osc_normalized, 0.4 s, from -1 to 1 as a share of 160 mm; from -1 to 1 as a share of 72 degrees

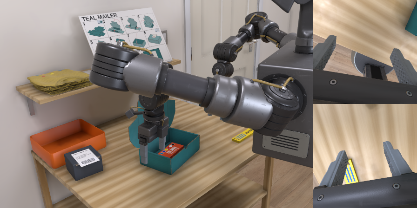R 432 -233 129, 5 19 -98, 97 -24 0, 60. L 438 244 177, 8 0 -100, 0 -100 0, 91. Camera -114 964 714, 55 -75 -37, -82 -57 -6

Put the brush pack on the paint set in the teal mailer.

[-0.398, -0.442, -0.249, 0.082, -0.020, 0.019, -0.09, -0.001, -0.003, 0.000, 0.000, 0.000, 0.000, -0.65]
